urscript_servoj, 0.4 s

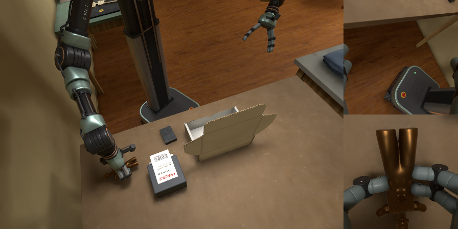R joints 4 45 64 48 -74 0, 409 -581 32, 4 1 -100, 94 -33 4, 22, tips 0 -21 128, 12 19 130, -12 19 130. L joints 2 36 82 90 -81 31, 462 286 139, 18 -78 -59, -78 -48 41, 126, tips 0 75 145, 12 -74 147, -12 -74 147. Torso joints 817. Base. Camera 786 -584 763, -46 35 -81, 71 69 -10
servoj([0.0747, 0.7882, 1.1201, 0.8367, -1.2872, 0.0058]) # right
rq_move(210) # right
set_thumb([0.000, -0.021, 0.128]) # right
set_index([0.012, 0.019, 0.130]) # right
set_middle([-0.012, 0.019, 0.130]) # right
servoj([0.0312, 0.6324, 1.4311, 1.5743, -1.4108, 0.5451]) # left
rq_move(0) # left
set_thumb([0.000, 0.075, 0.145]) # left
set_index([0.012, -0.074, 0.147]) # left
set_middle([-0.012, -0.074, 0.147]) # left
set_torso([0.817])
set_base([0.000, 0.000, 0.0000])

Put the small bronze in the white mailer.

servoj([-0.0555, 0.8494, 1.5351, 0.8620, -1.4477, 0.1590]) # right
rq_move(240) # right
set_thumb([0.000, -0.004, 0.119]) # right
set_index([0.012, 0.003, 0.122]) # right
set_middle([-0.012, 0.005, 0.122]) # right
servoj([0.0342, 0.6305, 1.4262, 1.5726, -1.4125, 0.5432]) # left
set_base([0.000, 0.000, 0.0002])
